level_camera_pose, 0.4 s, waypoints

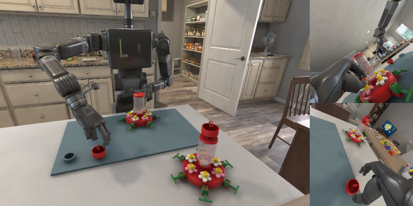R -205 367 506, 0 100 0, 84 0 -54, 64, tips 15 7 124, 24 86 126, 6 87 125, -10 40 66, -21 40 59. L -61 378 842, 1 56 -83, -1 83 56, 4, tips 15 -37 125, 24 -56 126, 6 -56 125, -10 -40 66, -21 -39 59. Base. Camera 462, 1 39 92, 100 -2 0
R449592376500600500584500446064t500500500i500500500m500500500r500500500l500500500 L485594461501556417499583556004t500500500i500500500m500500500r500500500l500500500 B500500500

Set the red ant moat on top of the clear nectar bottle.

R448594376500600500585500447064t500499500m500501500 L485596460501556417499583556019t499513502i500496500r500500499
